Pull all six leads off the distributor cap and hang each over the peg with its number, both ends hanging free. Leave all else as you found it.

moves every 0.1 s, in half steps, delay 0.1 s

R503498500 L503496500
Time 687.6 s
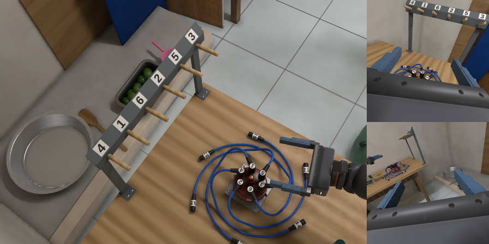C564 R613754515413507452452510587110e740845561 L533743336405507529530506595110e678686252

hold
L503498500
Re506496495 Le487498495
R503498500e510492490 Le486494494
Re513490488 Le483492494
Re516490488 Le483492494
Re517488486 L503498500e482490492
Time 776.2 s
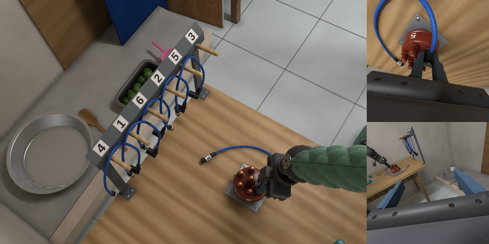C564 R613754515413507452453510587110e772809537 L525781330462593504488499401019e597622286

Le511526471
Le511528471
Le511530471
Le511530471
Le512532469
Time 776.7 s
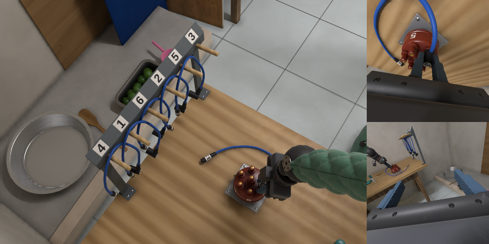C564 R613754515413507452453510587110e772809537 L526781330463593504488499401019e601627278

Le512532469
Le514534471
Le512534472
Le512534472
Le512536472
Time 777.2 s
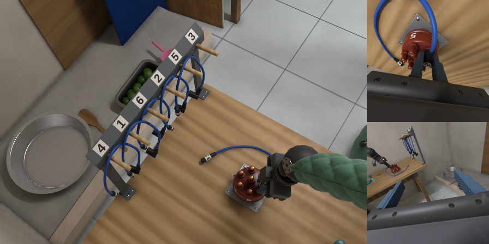C564 R613754515413507452453510587110e772810537 L526781330463593504488499401019e606634271

Le514536474
Le512536475
Le512536475
Le511536476
Le511538476
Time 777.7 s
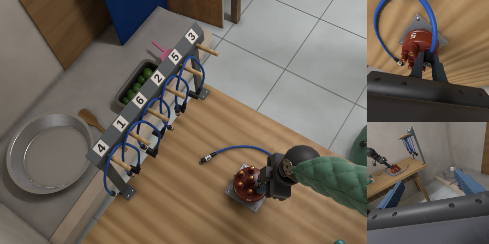C564 R613754515413507452453510587110e772810537 L526781330463593504488499401019e611642264

Le511538479
Le511536479
L503494503e511534482
L503486503e509518489
L503474503
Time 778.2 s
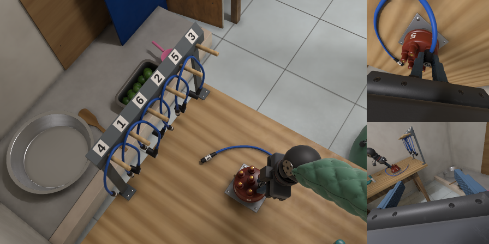C564 R613754515413507452453510587110e772809537 L526781330463593504488500401019e615650258

L503452503
L503430503503496503500
L503424506510486505500
L501438504518474502500
L500446506521468502500
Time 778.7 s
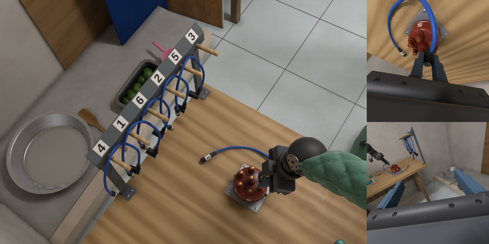C564 R613754516413507452453510587110e772809537 L526768331461592506496504400019e622645257

L500446508523468501500e532502487
L502446511523470501500
L502444514523468501500
L502440514523468501500
L502442514523470501500
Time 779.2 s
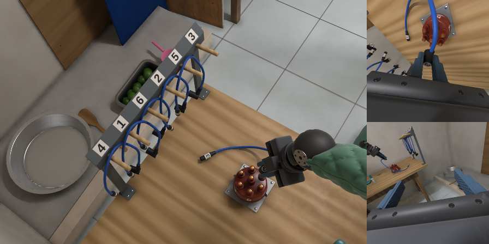C564 R613754515413507452453510587110e772809537 L525754334458590513526525407019e632644254

L502444514521470499500
L501444513523470498500
L501442513524470499500e523510489
L502444514524470499500
L504444516524470497500
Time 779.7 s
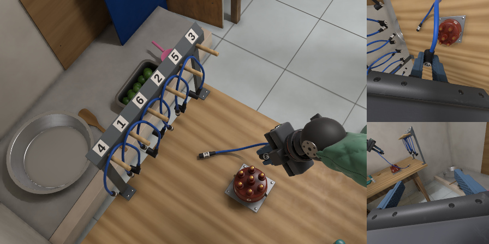C564 R613754515413507452453510587110e772809537 L525739337453586519551543426019e640644252

L502444514524472497500
L502442514524470497500
L502444514526472495500
L502442514526472495500
L501442513526472495500
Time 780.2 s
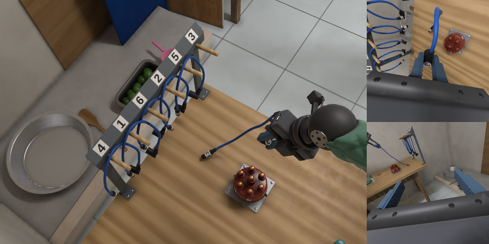C564 R613754516413507452453510587110e772809537 L525724341451583525570555454019e646644250

L502442514526472495500
L502442514526472495500
L502442514527472494500
L502442514527474494500e507510496
L504444516527474494500e507508496
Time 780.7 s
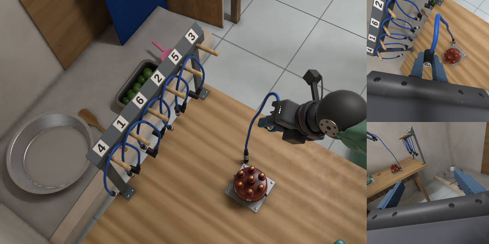C564 R613754515413507452453510587110e772809537 L525709345448579531581558489019e650645250

L504444519526474492500e501502499
L502446523527474491500e493500501
L503448527527474491500e489516494
L503450530527474491500e485520495
L503452535527476491500
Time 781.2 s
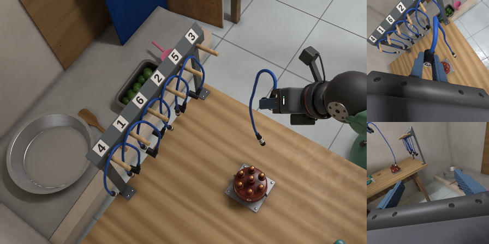C564 R613754516413507452453510587110e771809537 L525695351445575537584550524019e651646249

L504458540527476491500
L506464544527476491500
L505470550529476490500
L505476553529478490500
L507484554529478490500
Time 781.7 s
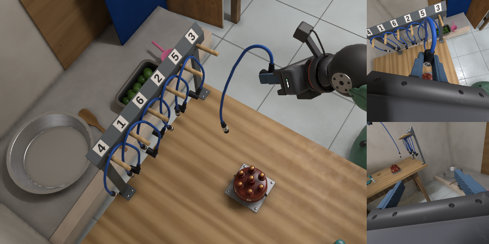C564 R613754516413507452453510588110e771810537 L525686363443570543578531554019e647645250

L505488553529478490500
L505490555530478488500
L505494555529478487500
L504500557530478485500
L502504555530478485500e450504511
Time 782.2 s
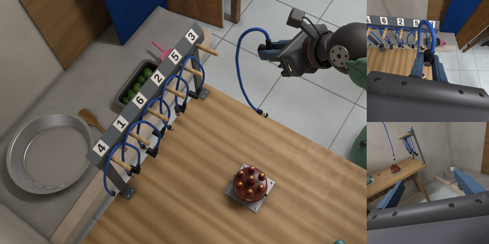C564 R613754515413507452453510588110e771810537 L526685378441564549567505574019e639641254

L502508552529480487500
L500512550529480487500
L498518548530480485500
L496522545530482485500
L493528539530482485500
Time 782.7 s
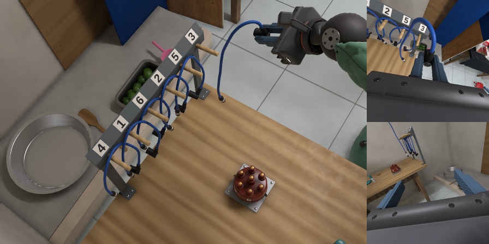C564 R613754515413507452453510588110e772809537 L524689392439558554550474583019e626644256

L490536536529482484500
L485554539523484487500
L477572540516490491500
L473588542510494496500
L475586537
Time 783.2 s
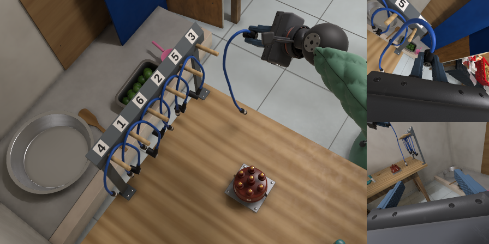C564 R613754515413507452453510588110e772809537 L519705403438553558534452580019e609661257

L488550522
L500512508
L506496500
hold
hold
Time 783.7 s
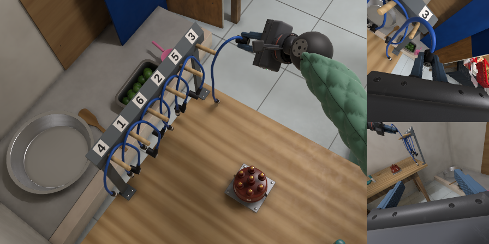C564 R613754515413507452453510588110e772809537 L516715407438552558534451580019e600670260

hold
L500498500
L501498499
hold
L503496500
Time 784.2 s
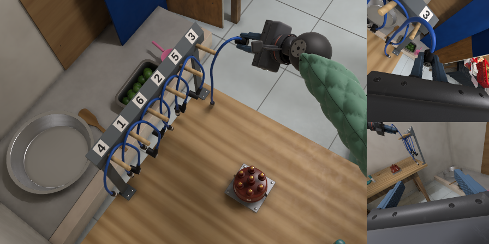C564 R613754515413507452453510587110e772809537 L515715407438553558534451580019e600670260

hold
hold
hold
hold
hold
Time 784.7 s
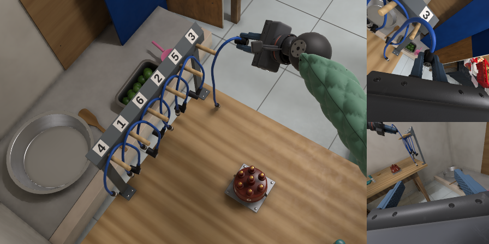C564 R613754515413507452453510587110e772809537 L515715407438552558534451580019e600670260

hold
hold
hold
hold
hold
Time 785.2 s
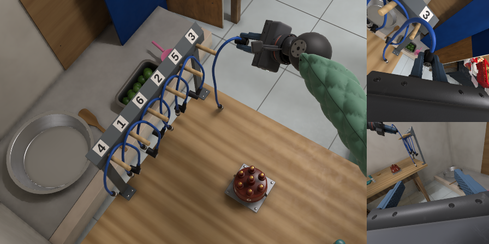C564 R613754515413507452453510587110e772809537 L515715407438552558534451580019e600670260

hold
hold
hold
hold
hold
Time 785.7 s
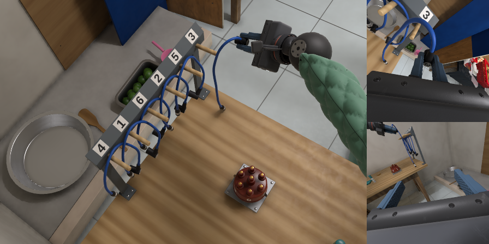C564 R613754515413507452453510587110e772809537 L515715407438552558534451580019e600670260

hold
hold
hold
hold
hold
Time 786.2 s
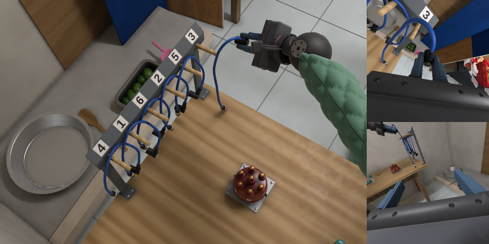C564 R613754515413507452453510587110e772809537 L515715407438552558534451580019e600670260

hold
hold
hold
hold
hold
hold
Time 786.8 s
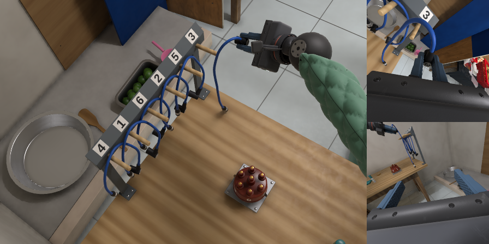C564 R613754515413507452453510587110e772809537 L515715407438552558534451580019e600670260

hold
hold
hold
hold
hold
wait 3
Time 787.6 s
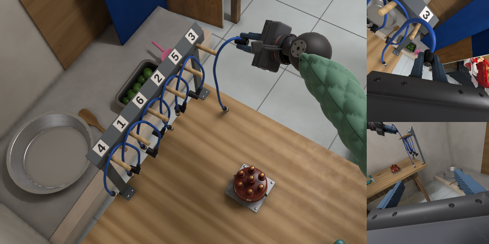C564 R613754515413507452453510587110e772809537 L515715407438552558534451580019e600670260

hold
hold
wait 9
L483502514
L459506527
L448510535
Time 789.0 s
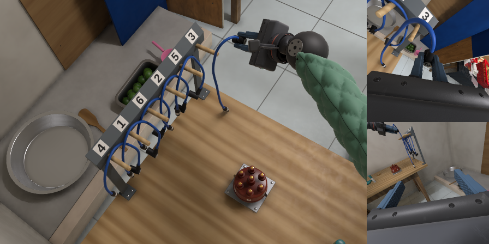C564 R613754515413507452453510588110e772809537 L512716409438553558534451580019e598672261

L449512534
L461522528
L472534520
L488550511
L498562504
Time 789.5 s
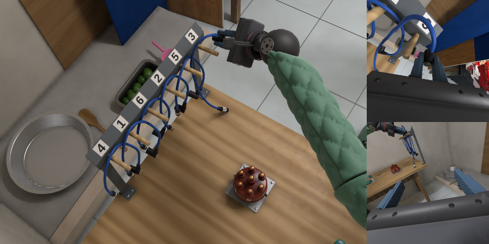C564 R613754515413507452453510587110e772809537 L500724416438553558534451580019e585685268

L501568501
L501568501
L501570501
L501570501499500501500
L500576503494502503500
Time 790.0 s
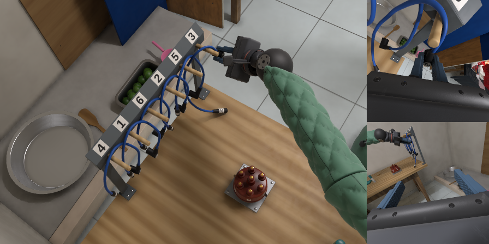C564 R613754515413507452453510588110e772809537 L499743416438552558534451580019e583690270

L498582504490502507500
L496584504488502511500
L497586506488504511500
L498566504490502510500
L500546503493502507500
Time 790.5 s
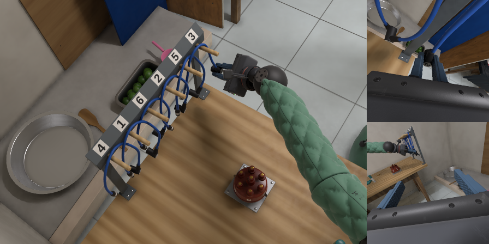C564 R613754515413507452453510587110e772809537 L498766418435552555540462583019e578699274

L501534501494502505500
L500534503493502504500
L500528503494500505500e492540512
L501520504497500503500e498544507
L503516503499500501500e501542504
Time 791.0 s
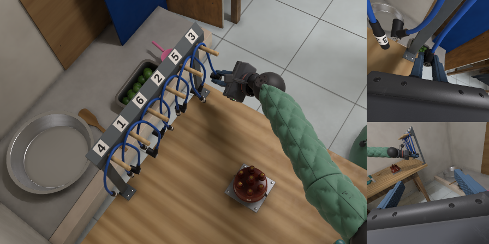C564 R613754515413507452453510588110e772809537 L497775418433552553543469585019e576706277

L501510499497500503500e506540500
L501508499e506542503
L501510501499500501500e504542504
L500510500499502501500e506540503
L500510500497502503500e507540502
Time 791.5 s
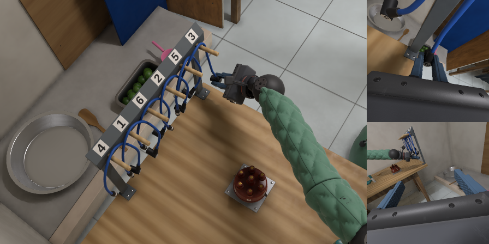C564 R613754515413507452453510587110e772809537 L497779419433552552543471585019e577715277

L503510500e507542504
L503510500499500501500e507540504
L503512500499500501500e507540504
L500510500497500503500e507540504
L501510501e508544506
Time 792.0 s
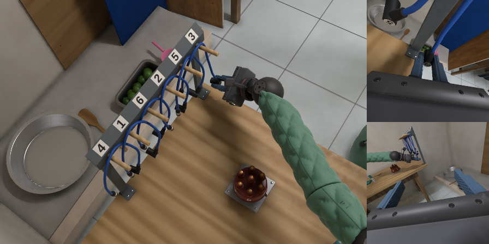C564 R613754515413507452453510587110e772809537 L497783419432552552545473585019e579722276

L503510500499500501517e508540506
L501504499
L503500500
hold
hold
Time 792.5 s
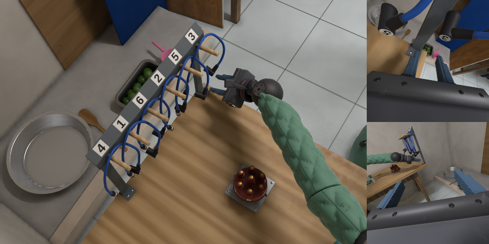C564 R613754515413507452453510587110e772809537 L496785419432552551545474586036e581728277

hold
hold
hold
L506494500
hold
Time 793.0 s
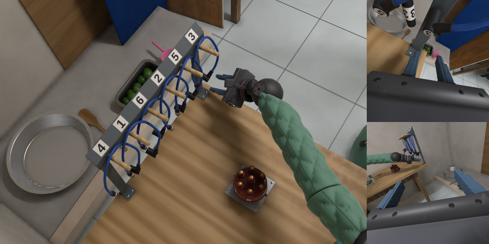C564 R613754515413507452453510587110e772809537 L496785419432552551545474586036e581728277

hold
hold
hold
hold
hold
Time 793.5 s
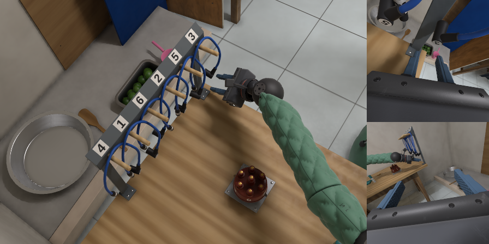C564 R613754515413507452453510587110e772809537 L497785419432552551545474586036e581728277

hold
hold
hold
hold
hold
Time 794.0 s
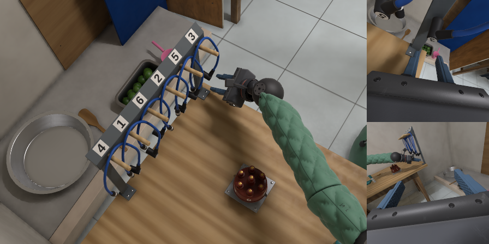C564 R613754515413507452453510587110e772809537 L497785419432552551545474586036e581728277

hold
hold
hold
hold
hold
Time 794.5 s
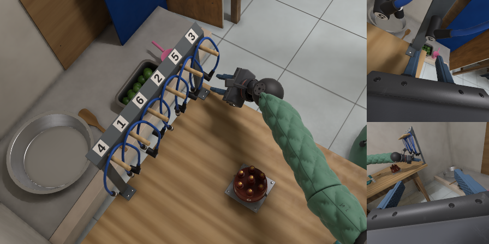C564 R613754515413507452453510587110e772809537 L497785419432552551545474586036e581728277

hold
hold
hold
hold
hold
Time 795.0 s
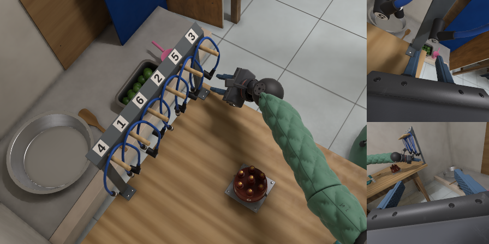C564 R613754515413507452453510587110e772809537 L497785419432552551545474586036e581728277

hold
hold
hold
hold
L517486489e509500492
L529476478e519494482
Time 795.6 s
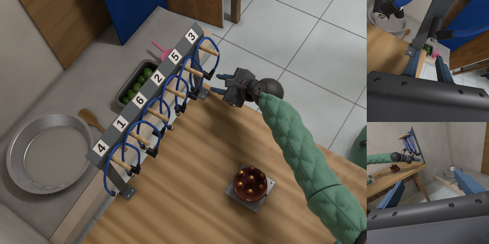C564 R613754515413507452453510587110e772809537 L497785419432552551545474586036e581728277

L533474474e521486478
L533472477500500503500e523494478
L528470480500500506500e529510478
L523472478500500506500e538528479
L522472477500500506500e540536482
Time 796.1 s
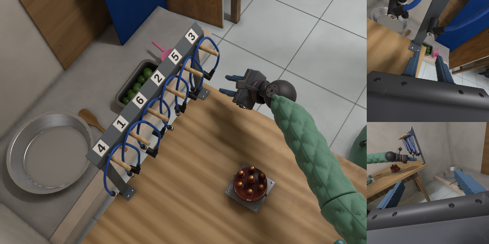C564 R613754515413507452453510587110e772809537 L504779413431551551545475586036e587725270

L523470475501500507503e547544480
L524454470501502510500e566564477
L526432454501502516500e593586473
L525418444501502518500e604596480
L522412441501502518504e601594491
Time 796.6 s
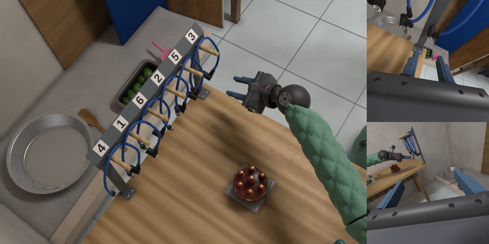C564 R613754515413507452452510587110e772809537 L510768405428545552548479585039e606740263

L519412444501502518500e582562492
L519416444501502518500e566520482
L519414444501502518500e556498478
L520412443501502518503e560516485
L522412444504502519500e558522492
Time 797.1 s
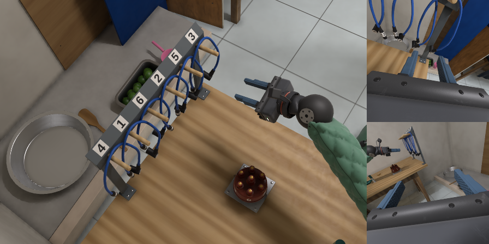C564 R613754515413507452452510587110e771809537 L515745388422532554553487584043e629752258

L519414444504502519500e553502486
L520412443501502518500e551512493
L522416444501502518504e547518500
L520416446501502518500
L520412443501502518500
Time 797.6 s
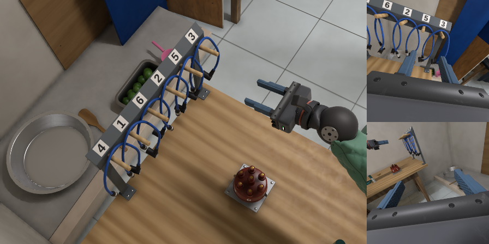C564 R613754515413507452453510587110e772809537 L521722373419519556556495582050e645756255

L515440461501502513500e524502497
L508474485e507512504
Le496508504
hold
hold
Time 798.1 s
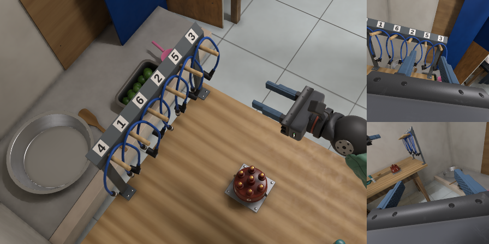C564 R613754515413507452453510587110e771809537 L523710364419511557558500582050e651755254

hold
hold
L506496503
hold
hold
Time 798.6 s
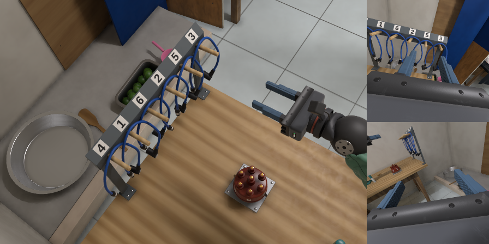C564 R613754515413507452453510587110e771810537 L524710365419511557558500582050e651756254

hold
hold
hold
hold
hold
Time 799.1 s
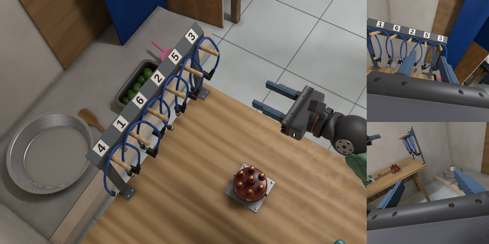C564 R613754515413507452453510588110e771810537 L524710365419511557558500582050e651756254

hold
hold
hold
hold
hold
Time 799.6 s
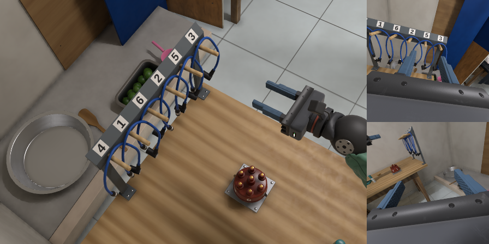C564 R613754515413507452453510588110e771810537 L524710365419511557558500582050e651756254

done
